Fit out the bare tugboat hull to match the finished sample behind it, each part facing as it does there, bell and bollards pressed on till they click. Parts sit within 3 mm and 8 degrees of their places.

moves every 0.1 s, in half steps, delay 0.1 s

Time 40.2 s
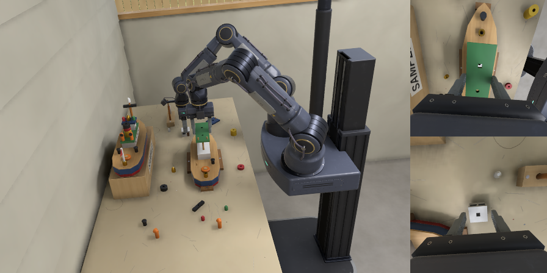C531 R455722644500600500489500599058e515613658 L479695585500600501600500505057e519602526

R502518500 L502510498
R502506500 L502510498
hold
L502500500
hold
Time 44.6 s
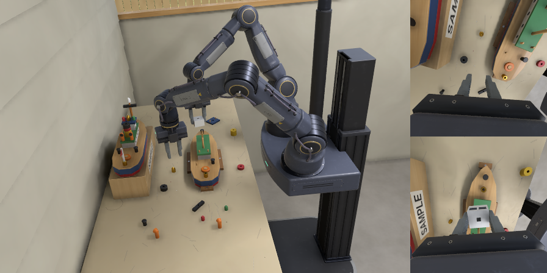C531 R476690599500600500598500522043e533590635 L453692536501600501595499531032e518604502

R513512476500518500500 L455526413500488500500
R509510489 L455530413500486500500
L455532413500486500500
R502498500 L456536415498488502500
L458538416498488502500
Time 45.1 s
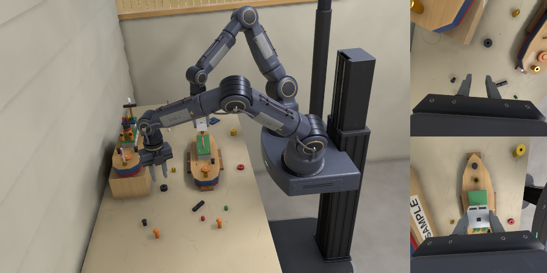C531 R479691593500600501600500505043e532590632 L440700512501600501591499542032e512613495

L460544420500488500500
L461548424500486500500
L466550436498488502500
L476546451498492502500
L487538471
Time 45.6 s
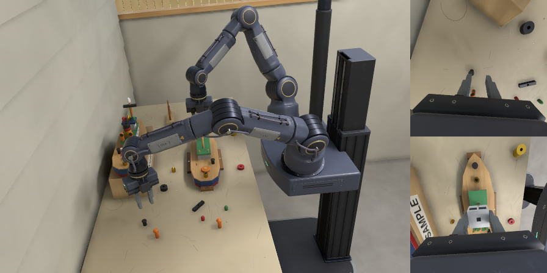C531 R479691593500600500600500506043e532590632 L429712491500600501585499552032e504629490

L494528485
L497514494
L500504500500498500500
hold
hold
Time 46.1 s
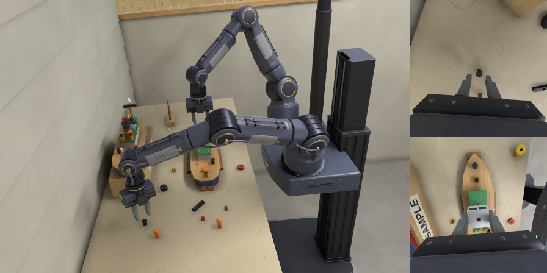C531 R479691593500600500600500506043e532590632 L426719487500600501584500554032e501635489

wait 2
R502500502 L502498504
R502500504 L502496504
hold
L502498502
hold
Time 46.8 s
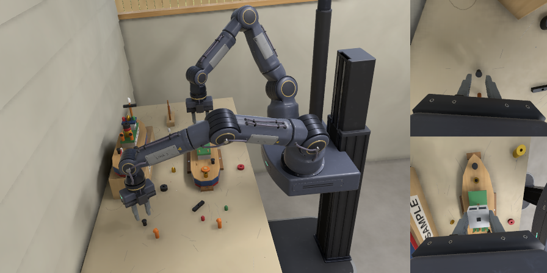C531 R479691594500600500600500506043e532590632 L426719487500600501584500554032e501635490

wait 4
R500504500498500500500 L502516502
R500510500 L502534502
R500512500498502500500 L502540500
R502510502 L502532500
R502510502 L502516500
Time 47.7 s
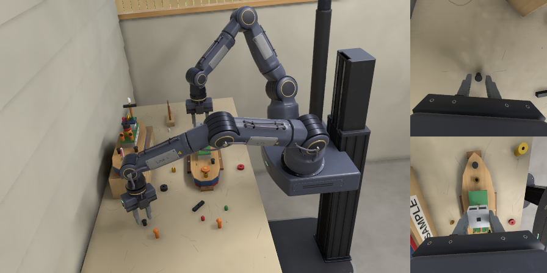C531 R479693593500600499600500505043e531590632 L426725488500600501584499554032e500638490

R502510502
hold
hold
hold
R502512500
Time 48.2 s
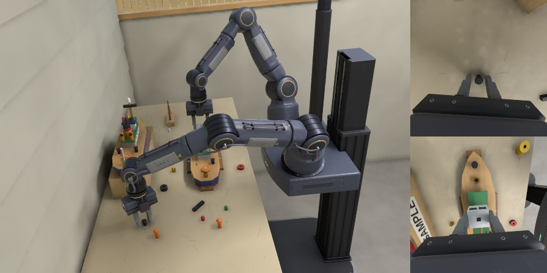C531 R479695594500600499600500505043e530590632 L426727487500600501584500554032e500639489

R502524500e480510500
R500534500
R500538500
R502534500
R502524500
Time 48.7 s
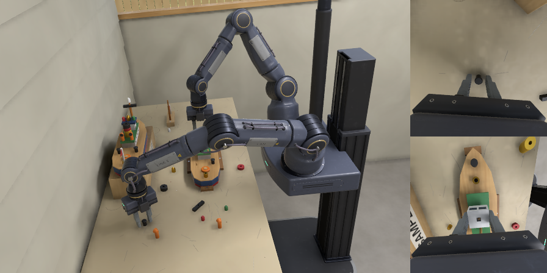C531 R479702594500600499600500505043e526593631 L426727488500600501584500554032e500639489

R502514500
R502508500
R502504500
hold
hold
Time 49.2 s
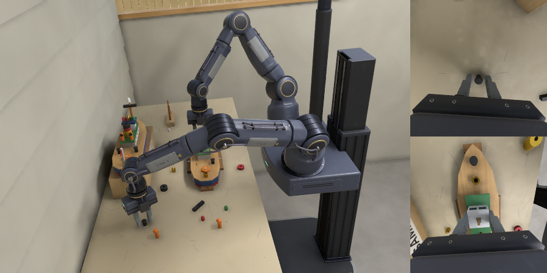C531 R479706594500600499600500505043e524594630 L426727488500600501584500554032e500639489

R502502500498500500515 L502500502498500500468
hold
hold
hold
L502498500
hold
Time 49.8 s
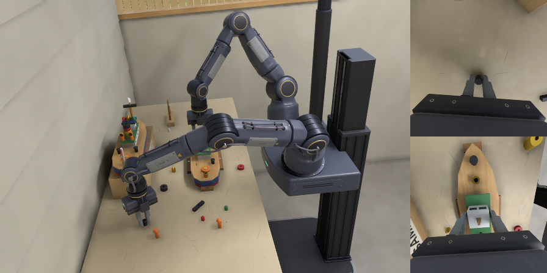C531 R479706593500600499600500505058e524594630 L426727488500600500584500554017e500639490

hold
hold
R502478502 L509478511
R502458502 L519460526
R502444502 L534452552
R503444506500498500500 L547456573
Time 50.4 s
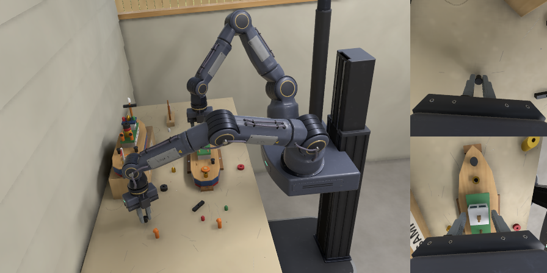C531 R479702593500600499600500505058e526592631 L428723490500600500584500554017e501634490

R503446524500494500500 L555460586
R508454547500490500513 L559466592
R511470577500482500500 L560474594e527450521
R514488601502476500500 L562476595
R515502611502472500500 L562480595
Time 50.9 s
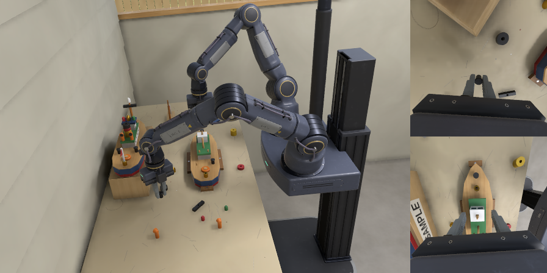C531 R480690603500600498599500513058e537589638 L442714512500600499584501554017e509617496

R517510609500472500500 L560482594
R517518611500472500500 L562486593
R517522609502472500500 L562488593
R515528607502472502500 L562490593
R515532605502472500500 L559494592
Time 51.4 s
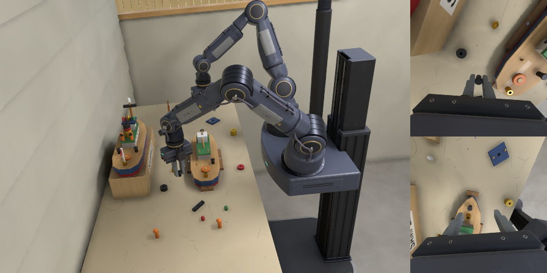C531 R484693632500600499593500537071e546588647 L458710537500600499584501554017e515607505

R516536601500472500500 L552498580
R514544599500472500500 L547502569
R513550593502474502500 L534506550
R512556587502476502500 L522508532
R513562573502478500500 L512506515
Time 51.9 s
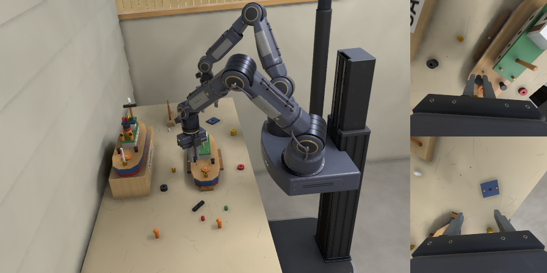C531 R487705660500600499580501560071e544592653 L471710557500600499584501554017e517603516

R510560551502482500500
R506550530502488502500
R504538514
R502518504
R504506500500500500500
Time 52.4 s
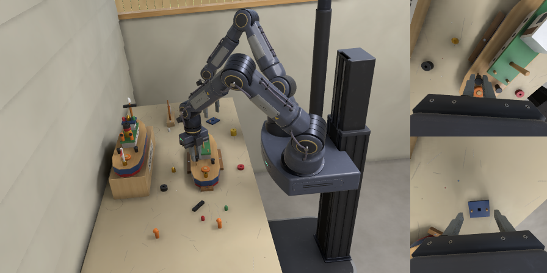C531 R489719672500600500571500570071e536599660 L472711559500600500584500554017e517603517

R502498498
hold
hold
hold
L502500496
R502496496
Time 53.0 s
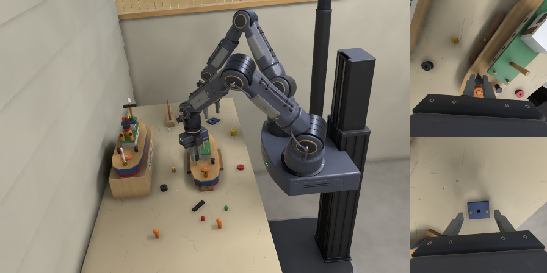C531 R489720673500600500571500570071e535599660 L472711559500600500584500554017e517603517

Re503502506
R502498498
hold
hold
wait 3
R504516498 L500504498502500502500
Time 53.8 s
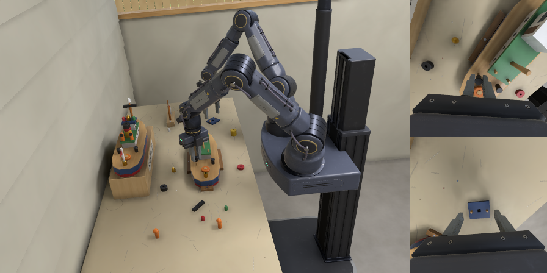C531 R489720672500600500571500570071e536599661 L472711559500600500584500554017e517603517

R506534497 L500510498504500502500
R504540498 L500512498
R502530498 L502510498
R502516498 L502508498
L502508498
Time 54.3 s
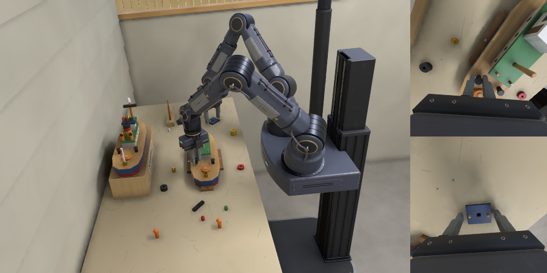C531 R490728672500600500571500570071e531603663 L472714559499600501584500554017e516604516

L502508498
L502508498
L502508498
L502510498
L502514498
